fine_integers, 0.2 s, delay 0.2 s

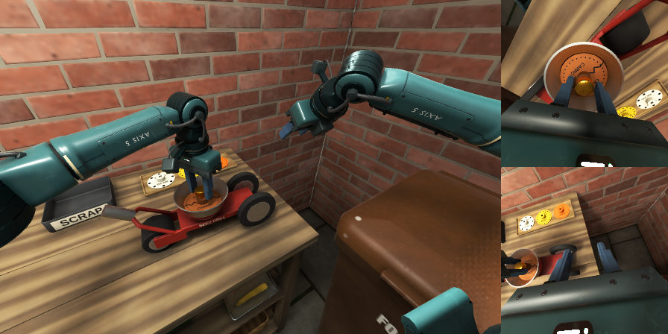R 517 -298 262, 68 7 -73, 10 -99 0, 48. L 519 -48 140, 2 1 -100, 76 65 2, 39. Base. Camera 112 -31 479, 77 -29 -57, -35 -94 0
51714,-29774,26217,-28857,-1481,-11406,4802,51880,-4771,13990,13055,28445,292,3945,0,0,0

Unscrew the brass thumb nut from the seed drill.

51719,-29770,26216,-28857,-1482,-11405,4802,51894,-4783,13996,11518,29104,172,45,1,-1,0
